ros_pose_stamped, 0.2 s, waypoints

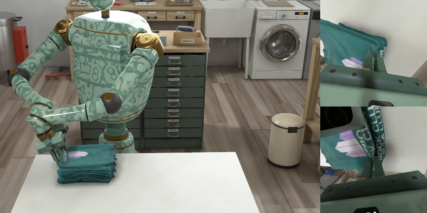R 366 4 868, -21 27 -94, 56 -75 -34, 8. L 459 80 869, -21 28 -94, 57 -74 -35, 8. Base. Camera 1612 1323 1803, -77 -51 -38, -55 83 1
right_pose: {position: {x: 0.3659, y: 0.0042, z: 0.8682}, orientation: {x: -0.934, y: -0.312, z: 0.057, w: 0.165}}
right_gripper: {position: 0.0081}
left_pose: {position: {x: 0.4588, y: 0.0799, z: 0.8691}, orientation: {x: -0.932, y: -0.317, z: 0.057, w: 0.169}}
left_gripper: {position: 0.0084}
base: {forward: 0.0000, left: 0.0000, turn_left: 0.000}

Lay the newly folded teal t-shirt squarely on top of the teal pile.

right_pose: {position: {x: 0.3656, y: 0.0034, z: 0.8678}, orientation: {x: -0.934, y: -0.313, z: 0.057, w: 0.165}}
right_gripper: {position: 0.0364}
left_pose: {position: {x: 0.4599, y: 0.0793, z: 0.8687}, orientation: {x: -0.932, y: -0.317, z: 0.055, w: 0.166}}
left_gripper: {position: 0.0360}
base: {forward: 0.0001, left: -0.0001, turn_left: 0.000}
